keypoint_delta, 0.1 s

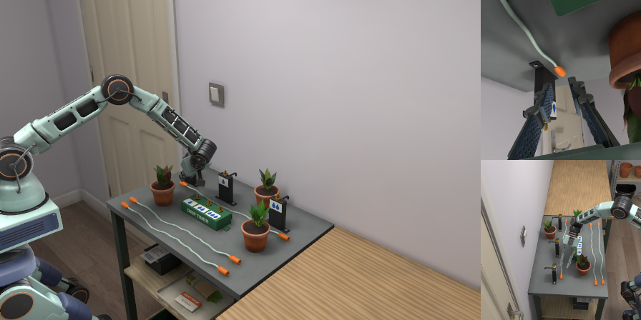R -214 750 1457, -33 67 66, -82 14 -56, 30. Camera 827, 0 42 91, 100 0 0

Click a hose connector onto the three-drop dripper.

R497507504502500501501500501
